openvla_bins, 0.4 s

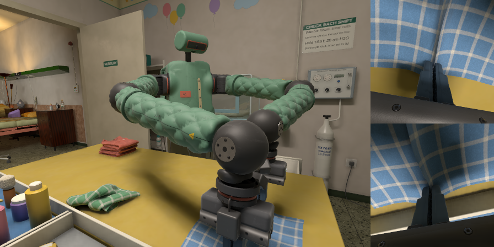R 80 245 319, -4 100 6, 84 7 -54, 3. L 198 214 501, 0 99 13, -84 -7 54, 2. Base. Camera 1143, -2 -99 -16

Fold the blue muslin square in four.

129 85 125 130 129 126 0 129 85 125 129 128 128 0 128 128 128
